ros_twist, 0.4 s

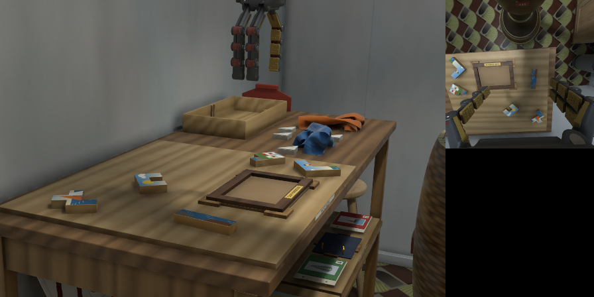R 499 -22 1088, 0 0 -100, 0 100 0, 132. Base. Camera 117 983 1226, 40 -88 -25, -91 -42 2

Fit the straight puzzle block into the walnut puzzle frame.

twist: {linear: {x: -0.003, y: -0.003, z: 0.001}, angular: {x: 0.00, y: 0.00, z: 0.00}}
gripper: {position: 0.132}
cmd_vel: {linear: {x: 0.036, y: 0.022}, angular: {z: 0.010}}
